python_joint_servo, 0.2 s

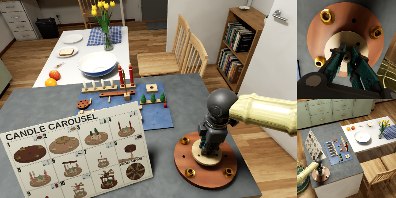R joints 131 81 31 127 84 72 -41, 517 -440 87, -1 0 -100, -100 9 1, 16. Torso joints 742. Base. Camera 158 -214 698, 73 -3 -69, -8 -100 -4
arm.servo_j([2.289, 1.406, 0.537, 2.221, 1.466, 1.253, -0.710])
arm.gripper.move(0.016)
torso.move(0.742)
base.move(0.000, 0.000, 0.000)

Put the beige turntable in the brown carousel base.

arm.servo_j([2.289, 1.406, 0.537, 2.220, 1.471, 1.253, -0.714])
arm.gripper.move(0.011)
